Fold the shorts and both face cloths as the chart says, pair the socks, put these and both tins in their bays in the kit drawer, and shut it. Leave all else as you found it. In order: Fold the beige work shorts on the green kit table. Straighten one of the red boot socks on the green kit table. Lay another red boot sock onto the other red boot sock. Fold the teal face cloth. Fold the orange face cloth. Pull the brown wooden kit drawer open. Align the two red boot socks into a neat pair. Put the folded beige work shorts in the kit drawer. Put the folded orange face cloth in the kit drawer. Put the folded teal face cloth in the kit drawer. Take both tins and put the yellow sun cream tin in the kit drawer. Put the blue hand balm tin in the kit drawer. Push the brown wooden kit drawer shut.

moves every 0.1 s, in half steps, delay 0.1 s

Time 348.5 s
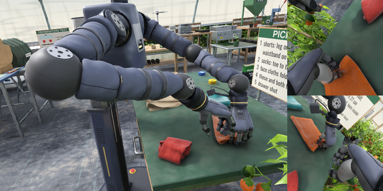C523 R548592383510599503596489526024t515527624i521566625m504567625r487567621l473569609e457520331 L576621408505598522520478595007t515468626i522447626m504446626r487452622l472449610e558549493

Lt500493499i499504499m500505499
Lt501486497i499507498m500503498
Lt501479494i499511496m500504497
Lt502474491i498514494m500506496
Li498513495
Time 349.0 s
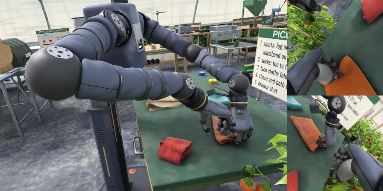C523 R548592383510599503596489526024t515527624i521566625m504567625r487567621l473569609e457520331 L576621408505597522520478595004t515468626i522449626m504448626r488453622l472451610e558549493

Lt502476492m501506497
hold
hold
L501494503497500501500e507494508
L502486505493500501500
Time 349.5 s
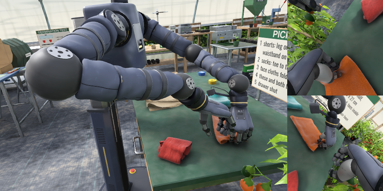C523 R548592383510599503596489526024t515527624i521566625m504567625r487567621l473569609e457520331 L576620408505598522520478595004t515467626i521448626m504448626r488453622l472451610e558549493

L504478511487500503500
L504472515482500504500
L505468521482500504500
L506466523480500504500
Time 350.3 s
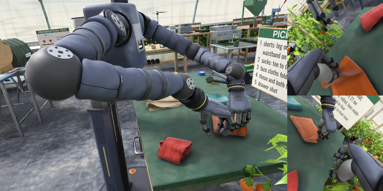C523 R548592383510599503596489526024t515527624i521566625m504567625r487567621l473569609e457520331 L578608416500600496521504598003t515466625i521447626m504448626r488453622l472451610e563551514

L512474548479500505500
L513480549479500505500e491508567
L512490551479500505500
L514496552480500504500
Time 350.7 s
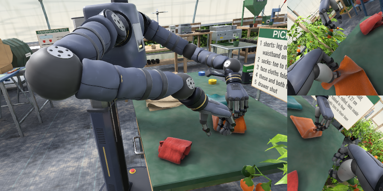C523 R548591383510599503596489526024t515527624i521566625m504567625r487567621l473569609e457520331 L581603426496598480520520596003t515465625i521447626m504447626r488453622l472451610e561553529

L514502552480500504500
L514504552479500505500
L513508554479500505500
L514512552481500506500
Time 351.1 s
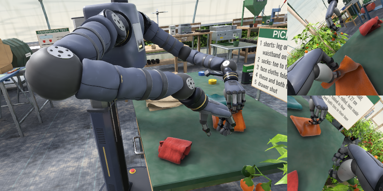C523 R548592383510599503596489526024t515527624i521566625m504567625r487567621l473569609e457520331 L584603437493594465519535592003t515465625i521447626m504447627r488453622l472451610e556557541

L512518547482500504500
L512524539483500503500
L507522530487502503500
L505518521492500503500
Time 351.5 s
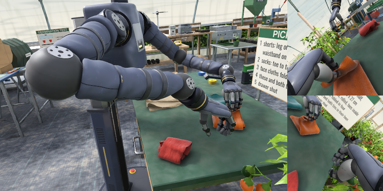C523 R548592383510599503596489526024t515527624i521566625m504567625r487567621l473569609e457520331 L587607446491588453518548586003t515465625i521447626m504447627r488453622l472451610e549563547

L504510511
hold
hold
hold
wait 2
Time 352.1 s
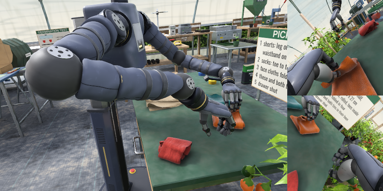C523 R548592383510599503596489526024t515527624i521566625m504567625r487567621l473569609e457520331 L587609448490587451518550585003t515465625i521447626m504447627r488453622l472451610e547565548

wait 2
L502502505497500501500
L503506513495502502500
L502514519492502503500
L504518522490500502500e490508506
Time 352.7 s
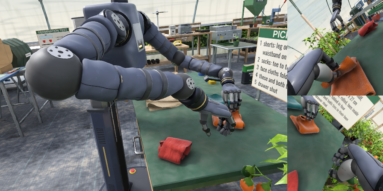C523 R548592383510599503596489526024t515527624i521566625m504567625r487567621l473569609e457520331 L587610450489585449518552583002t515465625i521447626m504447627r488453622l472451610e546565548

L504522522490498502500
L504522518493500501500
L503520513493500501500
L501514507
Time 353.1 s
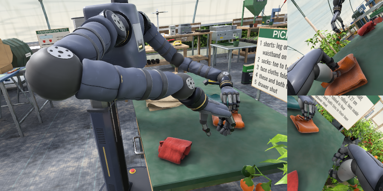C523 R548592383510599503596489526024t515527624i521566625m504567625r487567621l473569609e457520331 L588614454488582444517558580002t515465625i521447626m504447627r488453622l472451610e544567548

L498508504
L502502501
hold
hold
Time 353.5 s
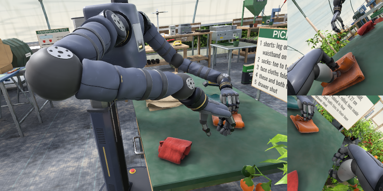C523 R548592383510599503596489526024t515527624i521566625m504567625r487567621l473569609e457520331 L588616455488581443517559579002t515465625i521447626m504447627r488453622l472451610e543569547

L499498497
Lt502486495i499508497m500502497r499495500l499495500
L499498497t501499498i500493501m500493499r499488500l499488501
L498498495t500508499i500488499m500489498r500481500l500483500
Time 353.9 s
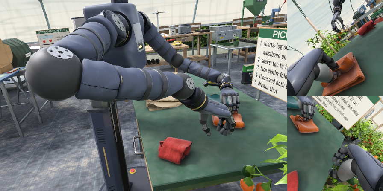C523 R548592383510599503596489526024t515527624i521566625m504567625r487567621l473569609e457520331 L588615454488581443517559579003t515465625i521447626m504446626r487451622l472448610e543569547

L498498495t501509500i500484500m500487500r500484500
L498498495t501509500i500488497m500491500l501495499
L498496495t500504500i500494499l500495499
Lt500501500m500499500
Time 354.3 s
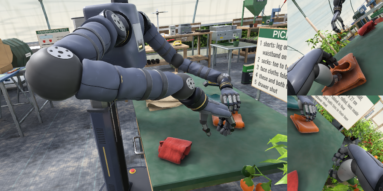C523 R548592383510599503596489526024t515527624i521566625m504567625r487567621l473569609e457520331 L588615453488581443517559579027t515475624i521433625m504433625r487433622l472434609e543569547

Lt500499500i500501500
L500500500i500501500
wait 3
L501500507502500501500
L504498515504500500500
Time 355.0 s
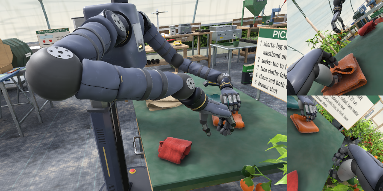C523 R548592383510599503596489526024t515527624i521566625m504567625r487567621l473569609e457520331 L588615453488581443517559579027t515474624i521433625m504432625r487432622l472430609e543569547

L506496523508500497500
L506494528513500497500
L507492530515500496500
L507488530515498496500
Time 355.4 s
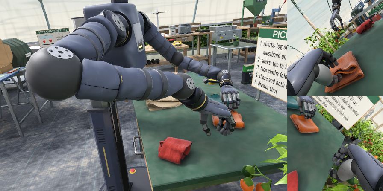C523 R548592383510599503596489526024t515527624i521566625m504567625r487567621l473569609e457520331 L589614458489585449517552584027t515474624i521433625m504432625r487432622l472430609e544566550

L507482530517496497500
L505478525520496496500
L505474516518494496500e515464528
L505472507517492497500
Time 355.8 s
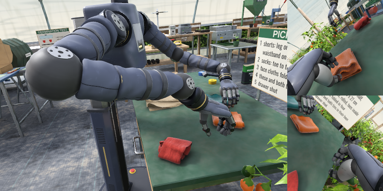C523 R548592383510599503596489526024t515527624i521566625m504567625r487567621l473569609e457520331 L591610465493592461516540590027t515474624i521433625m504432625r487432622l472430609e546561557

L504468500516492499500
L502464496516490499500
L501464498514490498500
L501466498513490497500
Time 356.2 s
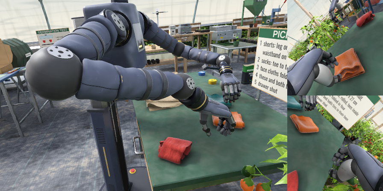C523 R548592383510599503596489526024t515527624i521566625m504567625r487567621l473569609e457520331 L592603465497596472510528596027t515474624i521433625m504432625r487432622l472430609e549553561

L501470498510492498500
L500478500507494499500
L500490500504498500500
hold
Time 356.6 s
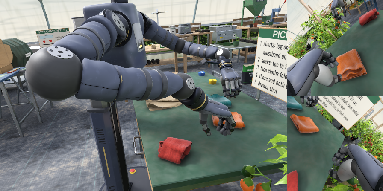C523 R548592383510599503596489526024t515527624i521566625m504567625r487567621l473569609e457520331 L592598465499598479505521598027t515474624i521433625m504432625r487432622l472430609e551549563

hold
hold
hold
B494500503
B485500509
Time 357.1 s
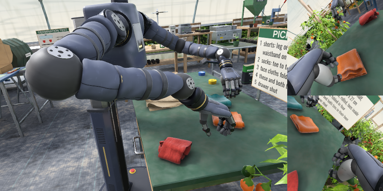C523 R548592383510599503596489526024t515527624i521566625m504567625r487567621l473569609e457520331 L592598465499598479505521598027t515474624i521433625m504432625r487432622l472430609e552548563

B474500517
L492494503 B464499523
R494496504 L494494504 B455499528
B448498532
